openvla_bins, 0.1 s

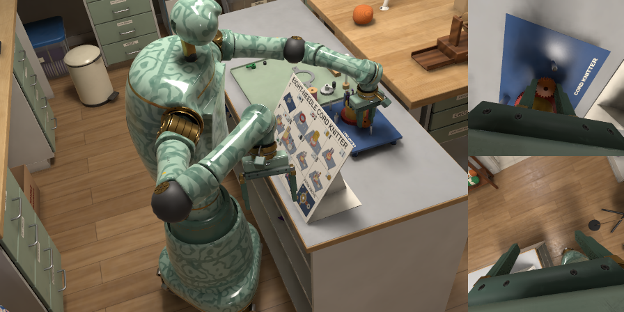R 94 112 1279, 16 94 31, -98 17 -3, 110. L 465 -121 1779, 13 72 69, -92 34 -18, 34. Base. Camera 1241, -12 -73 -68

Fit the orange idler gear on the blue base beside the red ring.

128 128 128 128 128 128 255 129 132 131 128 128 128 61 128 128 128
